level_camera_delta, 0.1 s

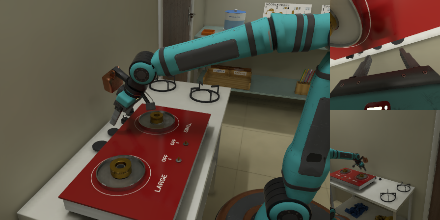R -158 471 829, -43 88 21, -43 0 -90, 79. Camera 593, 0 47 88, 100 0 0

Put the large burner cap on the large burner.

R461515488498522498501
